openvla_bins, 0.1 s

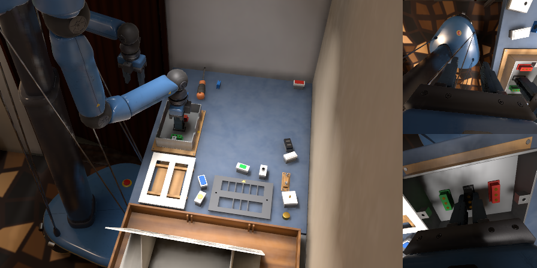R -84 -38 1830, 0 66 75, 18 -74 65, 15. L -256 -204 1864, 0 66 75, 94 26 -23, 48. Base. Camera 2214, 0 -66 -75

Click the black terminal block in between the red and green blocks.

128 129 129 128 128 128 0 128 128 128 128 128 128 130 128 128 128
